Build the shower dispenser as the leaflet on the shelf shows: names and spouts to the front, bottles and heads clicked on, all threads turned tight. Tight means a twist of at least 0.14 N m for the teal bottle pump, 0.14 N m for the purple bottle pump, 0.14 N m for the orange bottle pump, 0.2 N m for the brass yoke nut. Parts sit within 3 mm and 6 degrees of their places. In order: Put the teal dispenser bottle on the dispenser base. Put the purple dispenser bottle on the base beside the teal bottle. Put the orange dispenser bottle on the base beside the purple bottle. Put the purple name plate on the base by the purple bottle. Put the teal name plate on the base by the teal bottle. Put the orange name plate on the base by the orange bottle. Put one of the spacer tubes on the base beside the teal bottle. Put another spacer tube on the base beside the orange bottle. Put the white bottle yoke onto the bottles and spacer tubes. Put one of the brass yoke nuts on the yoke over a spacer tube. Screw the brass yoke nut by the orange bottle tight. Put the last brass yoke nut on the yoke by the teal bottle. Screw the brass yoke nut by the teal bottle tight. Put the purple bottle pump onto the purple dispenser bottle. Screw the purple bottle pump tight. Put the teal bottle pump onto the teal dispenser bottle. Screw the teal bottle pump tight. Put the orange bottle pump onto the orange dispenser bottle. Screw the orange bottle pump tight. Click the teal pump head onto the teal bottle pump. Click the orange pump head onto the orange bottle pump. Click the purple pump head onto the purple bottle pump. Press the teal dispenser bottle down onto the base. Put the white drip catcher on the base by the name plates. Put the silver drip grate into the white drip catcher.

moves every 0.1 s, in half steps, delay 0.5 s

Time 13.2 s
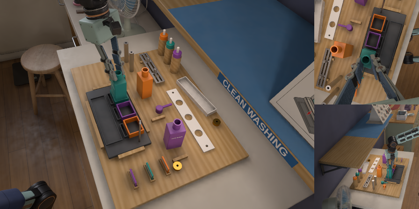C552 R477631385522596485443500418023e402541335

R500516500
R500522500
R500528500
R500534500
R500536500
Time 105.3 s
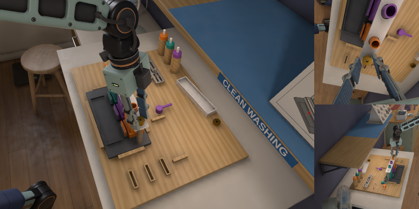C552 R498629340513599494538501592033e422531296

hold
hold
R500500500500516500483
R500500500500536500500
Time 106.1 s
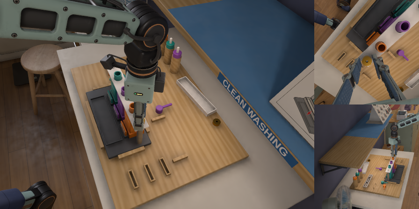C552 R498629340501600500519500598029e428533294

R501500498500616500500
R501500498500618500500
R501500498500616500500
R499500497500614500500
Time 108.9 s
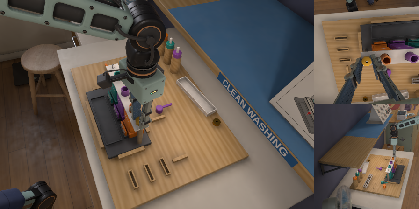C552 R498630340501600500448501585025e418533313

R502500501500428500500
R503500499500402500500
R500500500500392500500
R498500499500390500500
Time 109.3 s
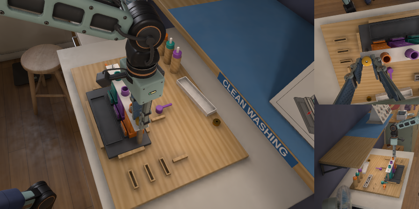C552 R498630340501600500441501580032e419533313

R498502499500388500500
R500502500500388500500
R500500500500388500500
R500498500500388500500
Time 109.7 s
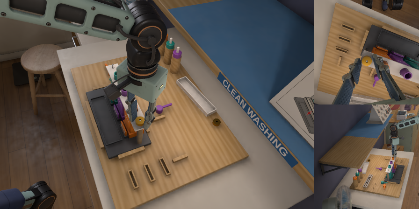C552 R499630340501600500405501531034e420533310

R500500500500390500500
R500500500500390500500
R500500500500388500500
R500500500500388500500
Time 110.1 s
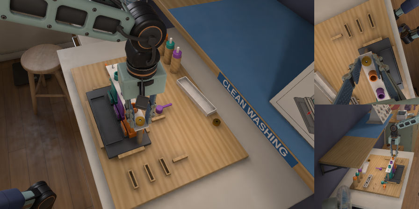C552 R498630340501600500414500450034e421533307

R500500500500388500500
R500500500500390500500
R500500500500390500500
R500500500500388500500
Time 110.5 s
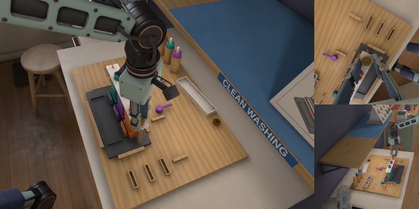C552 R498630340501600500490500400034e422532305

R500500500500388500500
R500500500500390500500
R500500500498390499500
R500500500498390499500
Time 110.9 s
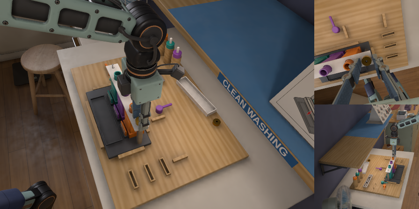C552 R498630340501600500559499419034e424532302

R500500500500388500500
R501500498500388500500e513502482
R500500500500388500500
R500500500500392500500
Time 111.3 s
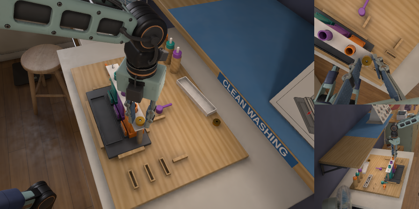C552 R498630340501600500599499490034e425532300

R500500500500406500500
R500500500500426500500
R500500500500458500500
R500500500500486500500
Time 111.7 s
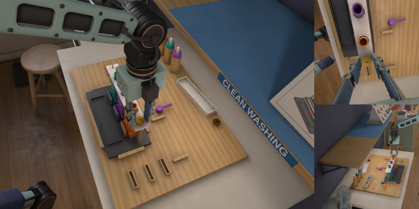C552 R498630340501600500573500568034e427532296

hold
hold
R500500500500514500483
R500500500500534500500
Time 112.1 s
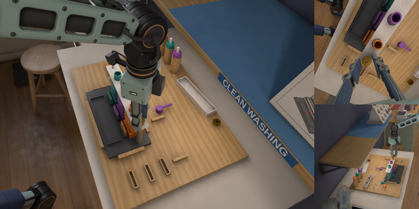C552 R498630340501600500528500596034e428533294

R500500500500566500500
R500500500500596500500
R500500500500610500500
R500500500500612500500
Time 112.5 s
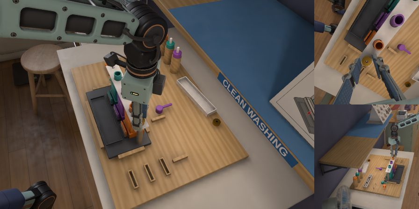C552 R498630340501600500530500595031e428533295

R500500500500612500500
R500500500500612500500
R500500500500612500500
R500500500500612500500
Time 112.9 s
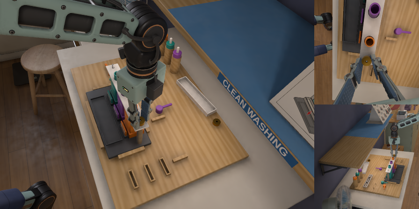C552 R498630340501600500581499558025e427532297

R500500500500612500500
R500500500500612500500
R500500500500612500500
R500500500500612500500
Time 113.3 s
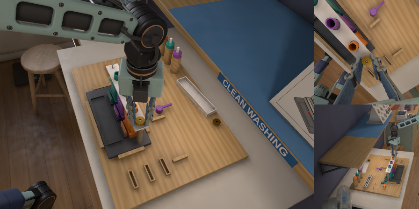C552 R498630340501600499595499468025e425532300

R500500500500612500500
R500500500500614500500
R500500500500612500500
R500500500500612500500
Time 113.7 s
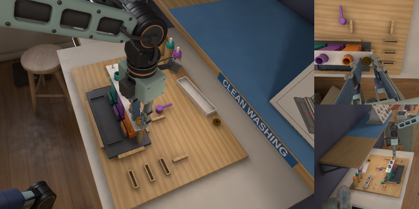C552 R498630340501600499548499412025e424532302

R500500500500612500500
R500500500500612500500
R500500500500612500500
R500500500500612500500
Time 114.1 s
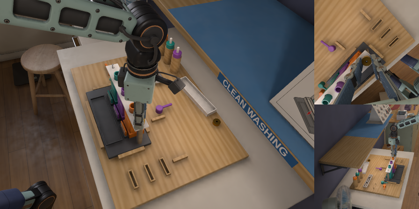C552 R498630340500600499466500406025e423532305

R500500500498612499500
R500500500498612499500
R500500500500614500500
R500500500500610500500
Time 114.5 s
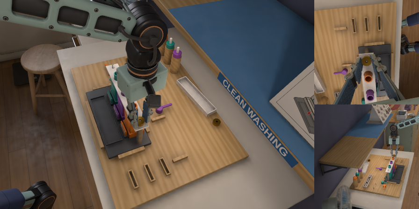C552 R498630340500600500407500462025e421533308

R500500500500594500500
R500500500500576500500
R500500500498544499500
hold
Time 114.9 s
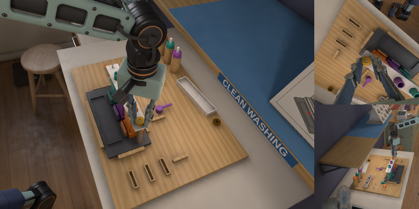C552 R498630340500600500411500545025e420533311

R500500500500502500500
hold
hold
R500500500500482500510
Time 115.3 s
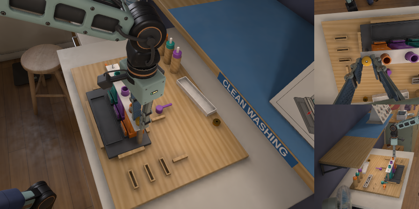C552 R498630340500600500448501585025e419534313

R500500500500458500508
R500500500500428500500
R500500500500404500500
R500500500500392500500
R500500500500390500500
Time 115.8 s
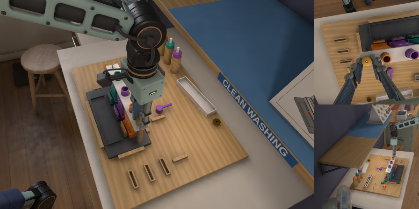C552 R498630340500600500447501585025e419534313

R500500500500392500500
R500500500500390500500
R501500498500390500500
R500500500500392500500
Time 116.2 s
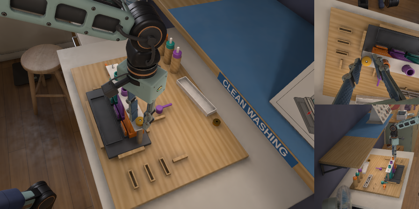C552 R498630340500600499405501531033e420533311

R500500500500390500500
R500500500500390500500
R500500500499392502500
R500500500499390502500
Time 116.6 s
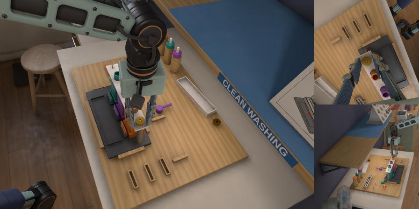C552 R498630340501600499412500452033e421533308

R500500500500390500500
R498500499502390501500
R500500500500392500500
R500500500500392500500
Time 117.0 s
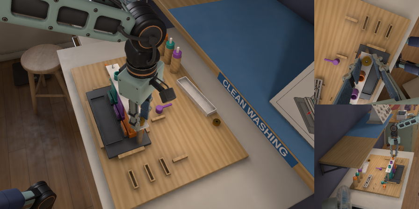C552 R498630340501600499467500406033e423532305

R500500500500392500500
R500500500500392500500
R500500500500392500500
R500500500500392500500
